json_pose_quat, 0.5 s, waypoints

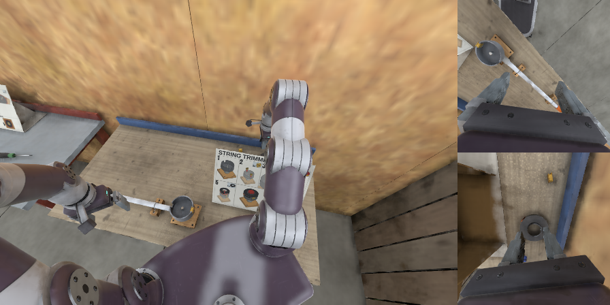R 458 -437 163, 0 1 -100, 92 -39 0, 40. L 315 234 326, 0 1 -100, 0 100 1, 94. Base. Camera 2 -44 885, 54 -23 -81, -41 -91 -1
{"right": {"position": [0.458, -0.437, 0.163], "rotation": [0.004, -0.834, -0.552, -0.005], "gripper": 0.040}, "left": {"position": [0.315, 0.234, 0.326], "rotation": [0.002, 0.001, 1.000, 0.004], "gripper": 0.094}, "base": [0.000, 0.000, 0.000]}

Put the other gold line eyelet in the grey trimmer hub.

{"right": {"position": [0.461, -0.430, 0.165], "rotation": [0.001, -0.833, -0.553, 0.000]}, "left": {"position": [0.318, 0.243, 0.323], "rotation": [0.000, 0.000, 1.000, 0.000]}, "base": [0.015, 0.035, 0.058]}
